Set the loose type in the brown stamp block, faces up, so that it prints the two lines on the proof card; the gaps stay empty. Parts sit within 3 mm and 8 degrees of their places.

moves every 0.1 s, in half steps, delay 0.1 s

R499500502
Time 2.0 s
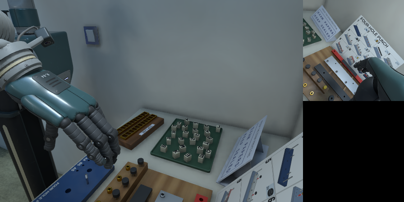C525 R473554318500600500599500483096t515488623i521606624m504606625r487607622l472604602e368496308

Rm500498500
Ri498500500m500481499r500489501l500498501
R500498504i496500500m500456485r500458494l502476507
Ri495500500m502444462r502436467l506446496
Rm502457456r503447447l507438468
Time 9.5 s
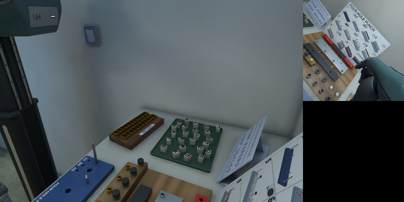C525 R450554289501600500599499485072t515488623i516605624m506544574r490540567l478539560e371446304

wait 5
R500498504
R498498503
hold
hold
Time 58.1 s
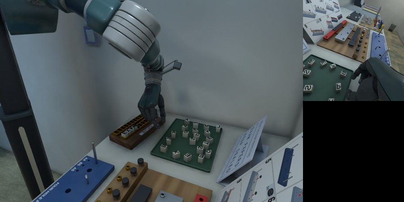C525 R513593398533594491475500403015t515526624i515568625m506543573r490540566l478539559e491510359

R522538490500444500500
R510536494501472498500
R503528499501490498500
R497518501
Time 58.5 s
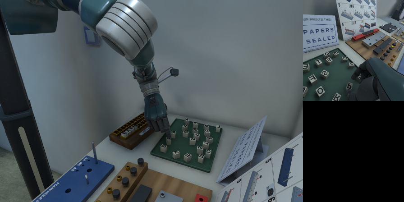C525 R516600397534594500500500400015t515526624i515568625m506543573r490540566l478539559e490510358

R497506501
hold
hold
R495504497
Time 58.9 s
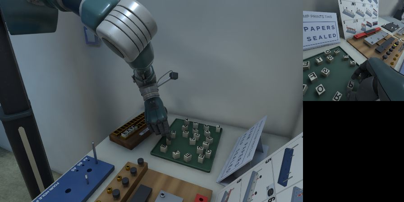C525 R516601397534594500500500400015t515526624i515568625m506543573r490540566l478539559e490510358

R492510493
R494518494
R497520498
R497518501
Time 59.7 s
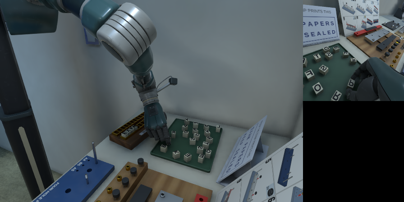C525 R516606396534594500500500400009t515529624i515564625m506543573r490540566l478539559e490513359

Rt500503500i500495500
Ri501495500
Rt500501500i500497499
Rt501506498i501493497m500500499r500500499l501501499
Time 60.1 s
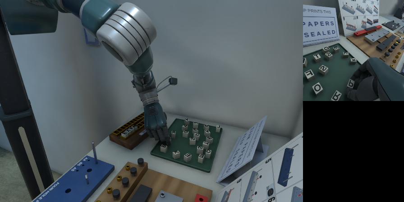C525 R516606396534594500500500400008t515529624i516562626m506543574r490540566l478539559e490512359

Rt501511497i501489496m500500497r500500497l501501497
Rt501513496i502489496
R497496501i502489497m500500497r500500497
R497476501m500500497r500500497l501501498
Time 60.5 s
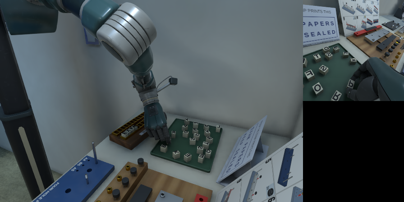C525 R516606396534594500500500400006t515531624i516561625m506544571r490540563l479540556e490512359

R495452502500504500500m500500497l501501498
R485430510500526500500m500500497r500500497l500500498
R475424520500554500500m500500497r500501497l500500498
R467436534499582502500
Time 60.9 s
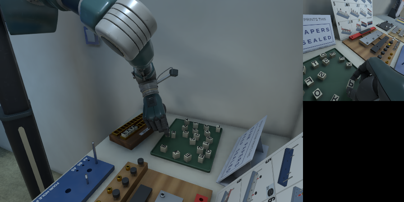C525 R513592398534594492476500403006t515531624i516561625m506544567r490541559l479540554e491509358

R459458539501598503500t502511497m500500497r500501497l500501498
R456474542501608503500e517516535
R455482539499610502500e516506528
R457488540499610502500m500501498r500501499l500501499e507504516
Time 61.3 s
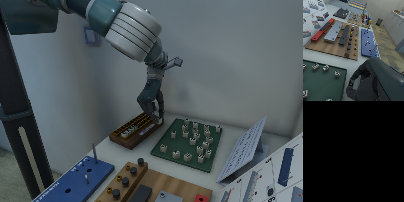C525 R505587404522594474423500436006t515531624i516561625m506544565r490541557l478541552e494512365

R456494542502610501500
R455500539502610501500
R457504535501608503500r500501499
R461510533501606503500
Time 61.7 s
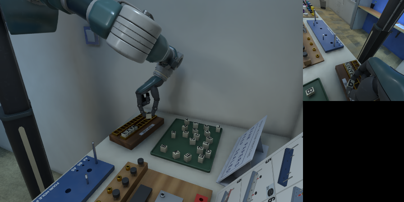C525 R496587411499594465400500504007t515531624i516561625m506545563r490542556l478542551e492513363

R467518530502598501500
R474528522502574501500
R483534513502548501500
R491532508
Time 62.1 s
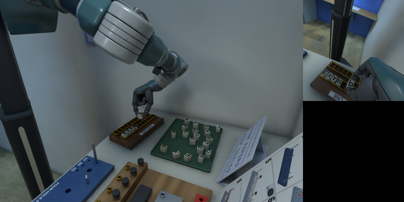C525 R490593416481594471417500556007t515531624i516561625m506545563r490543556l478542551e488512356

R495524504501508498500
hold
R497504501
R498500499500500500500
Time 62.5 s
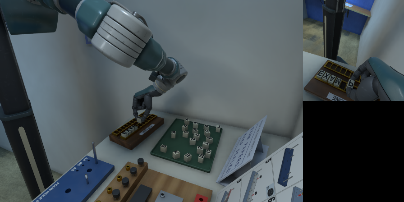C525 R489595416481594472418500557007t515531624i516561625m506545563r490543556l478542551e487513357

hold
hold
R497506501500502500500
R497512501500506500500
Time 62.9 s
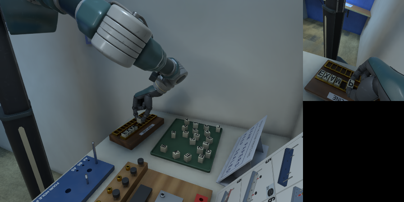C525 R490596416480594472418500557007t515531624i516561625m506545563r490543556l478542551e487513357

R497514501
R497512501
R496510502
R496510502
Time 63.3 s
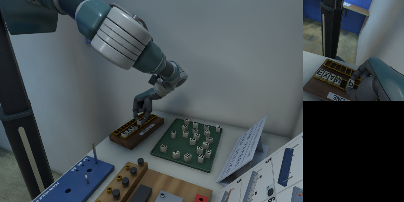C525 R489599416479594472419500559007t515531624i516561625m506545563r490543556l478542551e487515357

R497508501
R498506499
hold
R497500501
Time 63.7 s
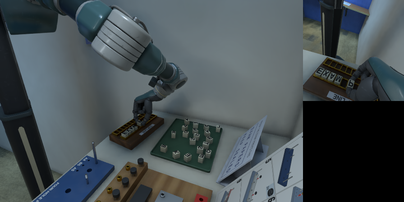C525 R489600416480594472419500559007t515531624i516561625m506545563r490543556l478542551e487515358

hold
hold
R497502501
R497504501t501509498i501491497
Rt500503499i500497499
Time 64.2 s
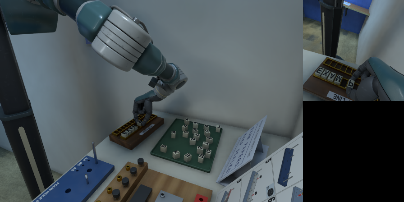C525 R489601416480594472419500559007t515531624i516561625m506545563r490543556l478542551e487516358

Rt500499500i500501500
R497500501t500499500
Rt500498500i500502500
Rt500498500i500502500
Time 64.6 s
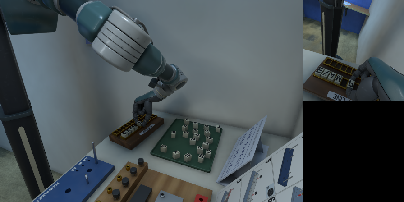C525 R489601416480594472419500559010t515529624i516563626m506545563r490543556l478542551e487516358

Rt500497500i500504500
Rt500498500i500503500
Rt500499500i499503500m500499503r500499502l500499502
Rm500499507r500499504l500499503
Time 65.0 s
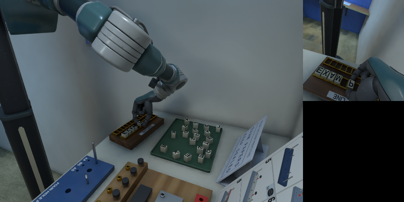C525 R489601416480594472419500559014t515526624i515567626m506544564r490542557l478541552e487516358

R497496501m500498507r500497505l501498505
R498480499m500500506r500499506l501499503
R505460498501502498500m500500505l500500502
R536448493502512497500m500501503r500500504l500500502
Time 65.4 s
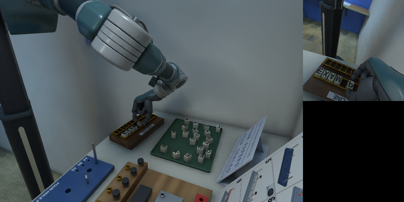C525 R490597416480594473419500559014t515526624i515568626m506543571r490540563l478540556e487514357

R572450486506524494500m500500502
R604462479510534490500m500500502r500500502
R619478476515540486500l500500501
R625490474514540483500l500500501
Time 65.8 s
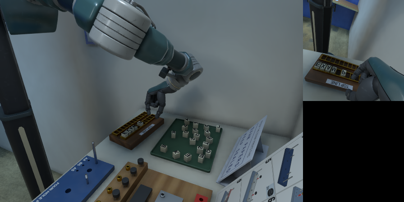C525 R509590413481597483434500575014t515526624i515568626m506543574r490540566l478540558e487508353

R625496474513540482500
R624502476512540479500
R623508478510540478500l501499501
R620516479509538480500
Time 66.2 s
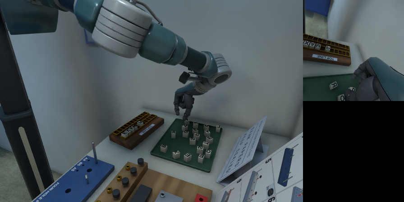C525 R534591409491599496457500590014t515526624i515568626m506543574r490540566l478540559e488509355

R613524479506538481500
R587536485503530486500
R558542491500520491500
R527538497500510496500
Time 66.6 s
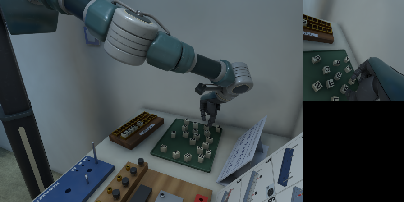C525 R554597406499600500477500597014t515526624i515568626m506543574r490540566l479539559e492515365

R507528499
R497514501
hold
hold
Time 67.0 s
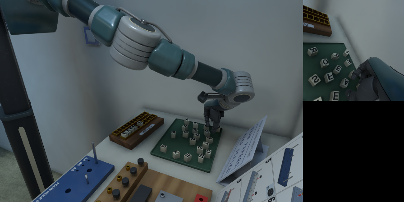C525 R555602405500600500479500598014t515526624i515568626m506543574r490540566l479539559e492518368

R496498500
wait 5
R491504504
R484512507500498500500
R484520507
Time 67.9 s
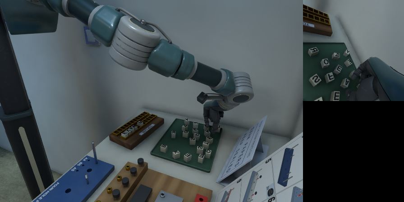C525 R554603406500600500478500598014t515526624i515568626m506543574r490540566l479539559e492518367

R491522504
R497518501
R497510501t500501501i500497500
R497504501t500504501i500494500
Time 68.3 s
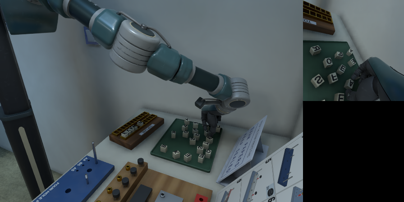C525 R553607406500600500478500598014t515526624i515567626m506543574r490540566l479539559e492520370

Rt500504500
Rt500506500i501494500
Rt500506500i501494500
Rt500503499i500496499
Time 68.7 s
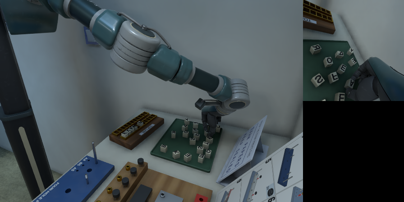C525 R553607406500600500478500597007t515530625i516562626m506543574r490540566l479539559e492521370

Rt501507497i501492497m500500498r500500499l500500499
R496498500t501512496i502488495m500500497r500500497l500500497
R496494500t501514496i502488496l501500497
R496476500i502488496m500500497r500500497
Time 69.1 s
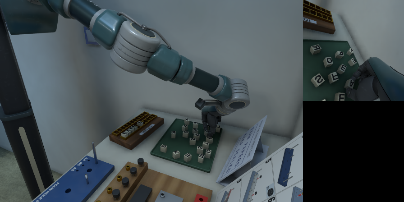C525 R553607406500600500478500597006t515530624i516560625m506543572r490540564l479539557e492520370

R492454502498498499500m500500497r500500497l501501498
R471428507498490499500m500500497l500500498
R440418512500480500500t502513496m500500497r500500497l500500498
R407426518502470501500m500500497r500500497l500500498
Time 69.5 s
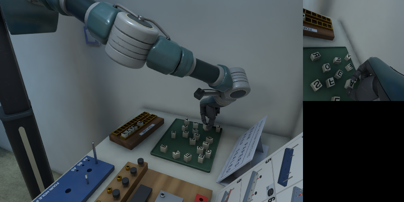C525 R546593408500600499469501595006t515531624i516561625m507543568r490540560l479539554e490513359

R381448524502460501500
R366468530500456500500m500500497r500501497l500501498
R362482532500456500500
R362492532499456502500m500500497
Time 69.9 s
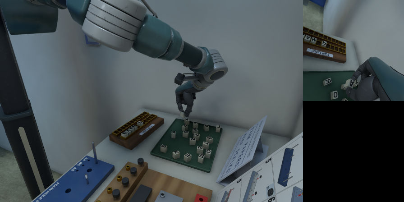C525 R524587412501600500446501584006t515531624i516561625m507544565r491541557l479540552e484502348

R362500532501454503500
R369510529499454502500m500501498r499501499l500501499
R380520526500458500500
R413528520500470500500
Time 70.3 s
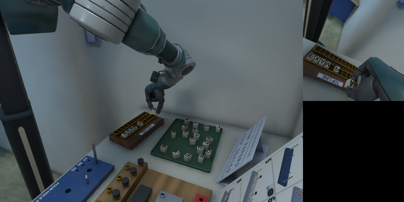C525 R498588418501600500423501563007t515531624i516561625m507544563r490542556l478541551e483500346

R445536512501482503500
R476532505501492503500r500502499
R492524502
hold
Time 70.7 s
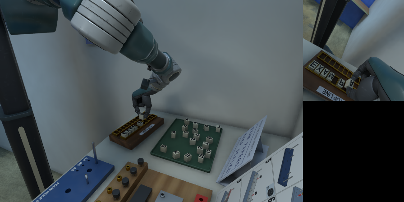C525 R492595419500600500418500557007t515531624i516561625m507545563r490543556l478541551e483505347

R497504501
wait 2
R497498501
hold
R498500503498502499500
R499502506498504499500
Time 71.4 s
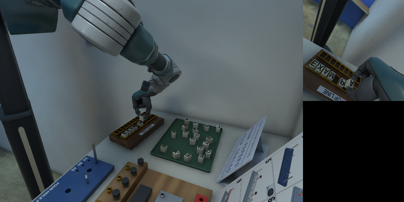C525 R492595419500600499418500558007t515531624i516561625m507545563r490543556l478541551e483505347

R499508506
R499514502
R497516501
R497514501
